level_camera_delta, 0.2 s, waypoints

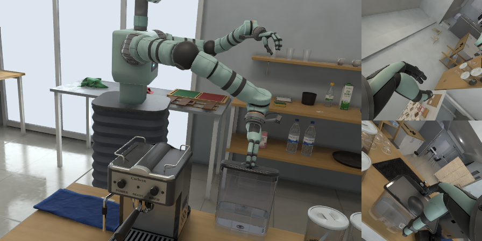R 261 413 947, -3 100 -6, -29 -6 -95, 81, tips 13 -11 103, 20 89 105, 5 89 105. L 423 103 1452, 32 79 -52, -42 61 67, 27, tips 13 -19 104, 20 -59 105, 6 -59 106. Base. Camera 662, 2 30 95, 100 -8 0

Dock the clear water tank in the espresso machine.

R500511500500499499500i500501500 L500500500 B500500500
